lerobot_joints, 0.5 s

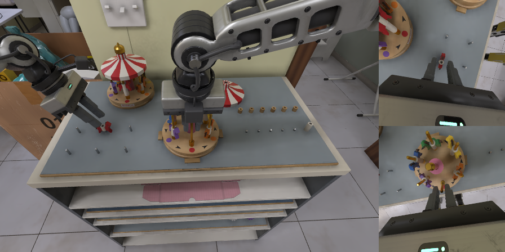R joints 109 17 -109 107 -86 72 87, 406 -15 115, 17 0 -98, 2 -100 0, 15. L joints 89 57 -100 90 -68 67 -62, 481 240 68, 2 -42 -91, -100 -3 0, 26. Torso joints 440. Base. Head -2 48. Camera 119 -2 431, 67 -2 -74, -3 -100 0
{"right_j1.pos": 109.1, "right_j2.pos": 16.7, "right_j3.pos": -109.1, "right_j4.pos": 107.0, "right_j5.pos": -86.1, "right_j6.pos": 71.6, "right_j7.pos": 87.2, "right_grip.pos": 14, "left_j1.pos": 89.3, "left_j2.pos": 57.5, "left_j3.pos": -99.6, "left_j4.pos": 89.7, "left_j5.pos": -68.1, "left_j6.pos": 66.6, "left_j7.pos": -62.3, "left_grip.pos": 24, "t1.pos": 440.2, "forward.pos": 0.0, "left.pos": 0.0, "turn_left.pos": 0.0, "pan.pos": -1.5, "tilt.pos": 48.0}

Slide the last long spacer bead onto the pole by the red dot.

{"right_j1.pos": 110.0, "right_j2.pos": 17.0, "right_j3.pos": -108.3, "right_j4.pos": 107.1, "right_j5.pos": -85.0, "right_j6.pos": 72.5, "right_j7.pos": 86.7, "right_grip.pos": 14, "left_j1.pos": 89.3, "left_j2.pos": 57.5, "left_j3.pos": -99.6, "left_j4.pos": 89.8, "left_j5.pos": -68.1, "left_j6.pos": 66.6, "left_j7.pos": -62.3, "left_grip.pos": 24, "t1.pos": 440.2, "forward.pos": -0.1, "left.pos": 0.0, "turn_left.pos": 0.0, "pan.pos": -1.7, "tilt.pos": 48.0}
